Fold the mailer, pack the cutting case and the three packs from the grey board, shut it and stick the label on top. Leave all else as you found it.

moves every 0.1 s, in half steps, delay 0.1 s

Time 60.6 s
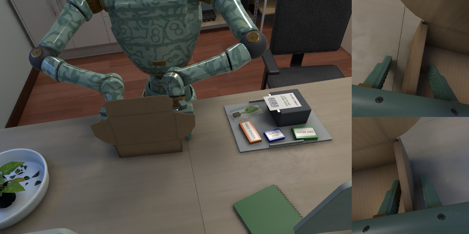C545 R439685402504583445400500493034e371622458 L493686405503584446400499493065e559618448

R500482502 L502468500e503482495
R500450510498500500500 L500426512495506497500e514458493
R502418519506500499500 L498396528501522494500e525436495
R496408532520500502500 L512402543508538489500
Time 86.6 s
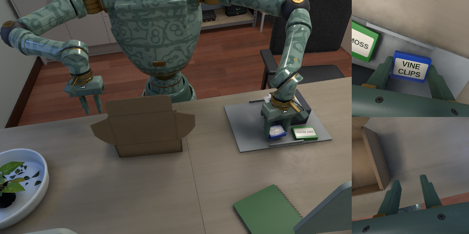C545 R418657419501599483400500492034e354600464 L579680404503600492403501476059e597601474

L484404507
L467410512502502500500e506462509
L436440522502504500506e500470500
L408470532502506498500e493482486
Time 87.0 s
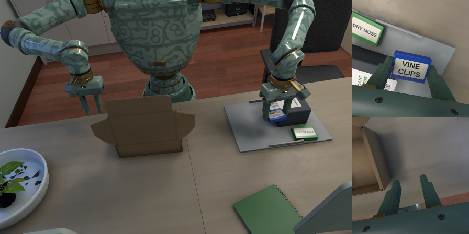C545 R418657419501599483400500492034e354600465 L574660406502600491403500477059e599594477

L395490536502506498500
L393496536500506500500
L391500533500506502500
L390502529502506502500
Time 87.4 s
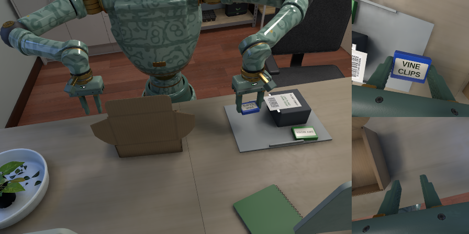C545 R418657419501599483400500492034e354600464 L551658413503600491402501481059e597591473

L389504523502506500500
L390504519500506500500
L389506512500506500500
L389508506502506502500
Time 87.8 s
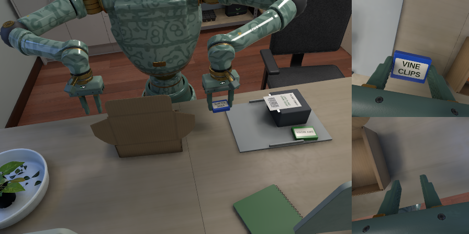C545 R418657419501599483400500492034e354600464 L527659417502600491401501485059e588591462

L390508498502506502500
L389508494500506502500
L389510492498506500500
L390510490498506500500
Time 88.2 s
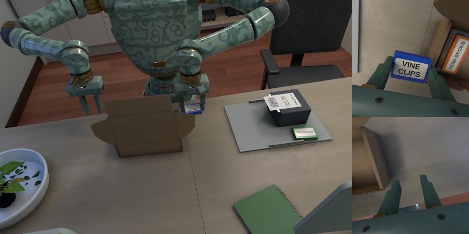C545 R418657419501599483400500492034e354600464 L503661417502600492401501489059e571591448

L390510488500506502500
L391508486500504502500
L395508487
L398508488
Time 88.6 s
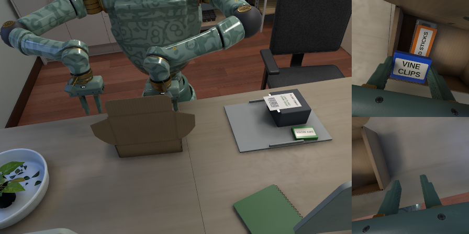C545 R418657419501599483400500492034e354600464 L480664414502600492400501493059e549592440

L411508488
L423506489
L435506489
L447504491
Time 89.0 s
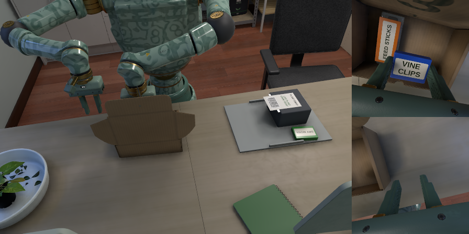C545 R418657419501599483400500492034e354600464 L461665412502600492400501493059e529595438

L471502494
hold
hold
hold
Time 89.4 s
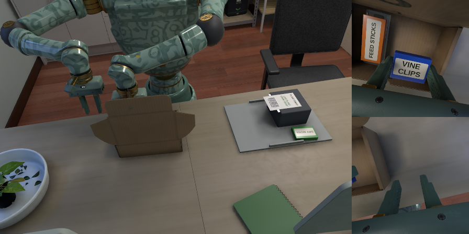C545 R418657419501599483400500492034e354600464 L455666411501600491400501493059e522596439

hold
hold
L501518496500502500500
L502540490
L502556492
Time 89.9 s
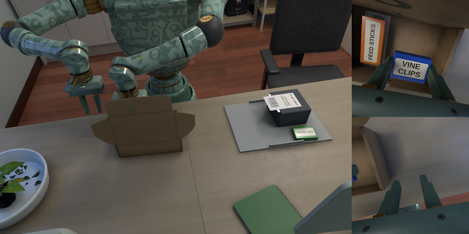C545 R418657419501599483400500492034e354600464 L456669410501600492400501494059e522597439

L501560496
L502556498
L502550498
L500542498
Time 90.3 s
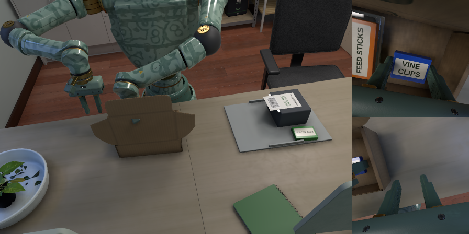C545 R418657419501599483400500492034e354600464 L456681409502600492400501494059e520606440

L498532498
L500516498
hold
hold
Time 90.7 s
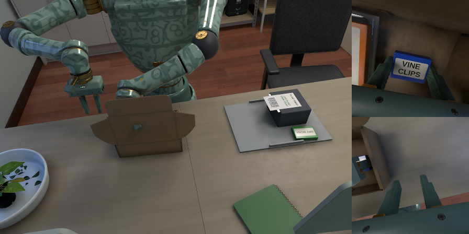C545 R418657419501599483400500492034e354600464 L456687408501600492400501494059e518610441

L500498502
L500498502500500500518
hold
hold
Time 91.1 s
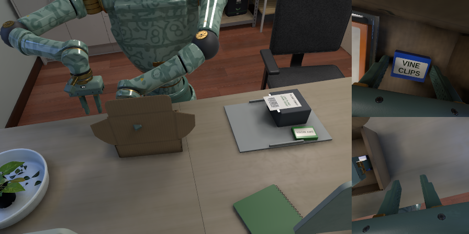C545 R418657419501599483400500492034e354600464 L456687409501600492400501494077e519610441

hold
L500492500
L500460500
L500424502
L499402504
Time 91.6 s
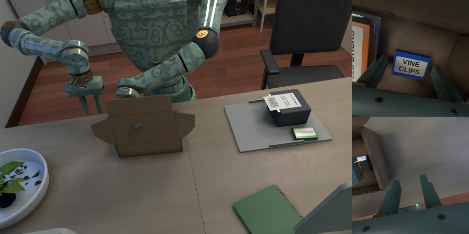C545 R418658419501599483400500492034e354600464 L456684408501600491400501494077e519608440

L507398505
L538416504
L573442502
L596466501
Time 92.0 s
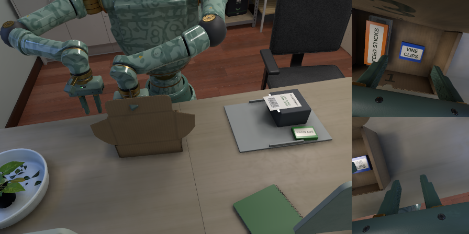C545 R418657419501599483400500492034e354600464 L459664409501600491400501494077e526596438

L604482500502502500500
L608490499
L611492498500502498500
L611494498
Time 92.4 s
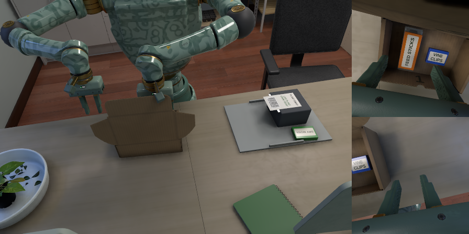C545 R418658419501599483400500492034e354600464 L480659409500600491400500495077e547592439

L609496497
L611498498
L611498496500502500500
L609500497
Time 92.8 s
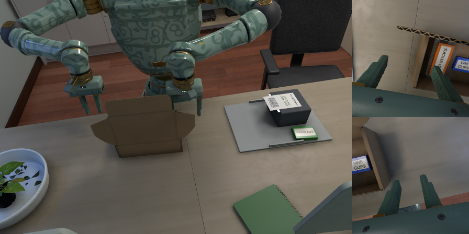C545 R418657419501599483400500492034e354600464 L504658408501600491400500495077e567591446

L607500497
L607500497
L607500497500502498500
L607502497
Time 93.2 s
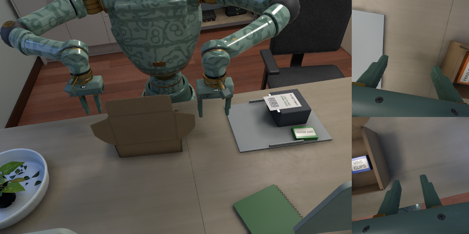C545 R418657419501599483400500492034e354600464 L527658407500600491400500496077e583592457

L607502495500502500500
L607502497
L607502497
L607504497e530496543
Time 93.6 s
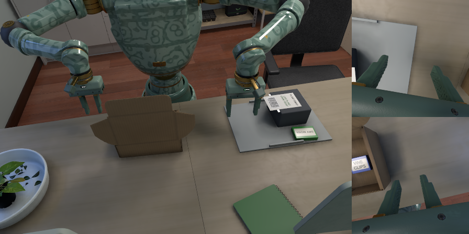C545 R418657419501599483400500492034e354600464 L550658406500600492400500498077e594594468

L607504497
L607506497498502500500
L606510499
L604510499
